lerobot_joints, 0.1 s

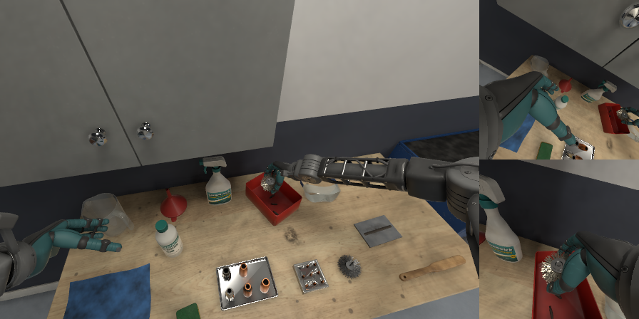R joints 87 66 -118 85 64 -20 70, 615 -418 150, 12 35 -93, 94 -35 -1, 69, tips 15 6 124, 21 90 125, 4 91 125, -12 84 122. L joints 42 33 -28 113 58 -88 87, 544 91 390, -9 -76 -64, -88 -25 42, 96, tips 15 12 123, 21 -106 124, 4 -106 125, -13 -107 122. Torso joints 559. Base. Head -31 46. Camera 229 -42 825, 59 -36 -72, -52 -86 0
{"right_j1.pos": 86.6, "right_j2.pos": 66.0, "right_j3.pos": -118.1, "right_j4.pos": 85.4, "right_j5.pos": 63.9, "right_j6.pos": -20.2, "right_j7.pos": 70.0, "right_grip.pos": 72, "right_thumb_x.pos": 15.0, "right_thumb_y.pos": 6.5, "right_thumb_z.pos": 124.5, "right_index_x.pos": 21.4, "right_index_y.pos": 89.6, "right_index_z.pos": 125.4, "right_middle_x.pos": 4.1, "right_middle_y.pos": 90.8, "right_middle_z.pos": 125.3, "right_ring_x.pos": -12.4, "right_ring_y.pos": 83.8, "right_ring_z.pos": 121.6, "left_j1.pos": 42.4, "left_j2.pos": 33.5, "left_j3.pos": -28.1, "left_j4.pos": 113.3, "left_j5.pos": 57.8, "left_j6.pos": -87.6, "left_j7.pos": 86.6, "left_grip.pos": 100, "left_thumb_x.pos": 15.0, "left_thumb_y.pos": 12.0, "left_thumb_z.pos": 123.1, "left_index_x.pos": 21.1, "left_index_y.pos": -105.6, "left_index_z.pos": 124.2, "left_middle_x.pos": 4.0, "left_middle_y.pos": -106.2, "left_middle_z.pos": 125.3, "left_ring_x.pos": -12.6, "left_ring_y.pos": -106.9, "left_ring_z.pos": 121.5, "t1.pos": 559.3, "forward.pos": 0.0, "left.pos": 0.0, "turn_left.pos": 0.0, "pan.pos": -31.2, "tilt.pos": 45.9}

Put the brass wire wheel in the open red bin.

{"right_j1.pos": 83.3, "right_j2.pos": 61.7, "right_j3.pos": -117.2, "right_j4.pos": 81.8, "right_j5.pos": 56.1, "right_j6.pos": -23.5, "right_j7.pos": 75.0, "right_grip.pos": 56, "right_thumb_x.pos": 16.2, "right_thumb_y.pos": 27.8, "right_thumb_z.pos": 122.6, "right_index_x.pos": 20.5, "right_index_y.pos": 76.3, "right_index_z.pos": 125.3, "right_middle_x.pos": 3.8, "right_middle_y.pos": 82.1, "right_middle_z.pos": 125.1, "right_ring_x.pos": -12.4, "right_ring_y.pos": 84.0, "right_ring_z.pos": 121.6, "left_j1.pos": 42.4, "left_j2.pos": 33.4, "left_j3.pos": -28.1, "left_j4.pos": 113.3, "left_j5.pos": 57.8, "left_j6.pos": -87.6, "left_j7.pos": 86.6, "left_grip.pos": 100, "left_thumb_x.pos": 15.0, "left_thumb_y.pos": 11.9, "left_thumb_z.pos": 123.1, "left_index_x.pos": 21.1, "left_index_y.pos": -105.6, "left_index_z.pos": 124.2, "left_middle_x.pos": 4.0, "left_middle_y.pos": -106.2, "left_middle_z.pos": 125.3, "left_ring_x.pos": -12.6, "left_ring_y.pos": -106.9, "left_ring_z.pos": 121.5, "t1.pos": 559.3, "forward.pos": -0.2, "left.pos": 0.1, "turn_left.pos": 0.0, "pan.pos": -31.2, "tilt.pos": 45.9}
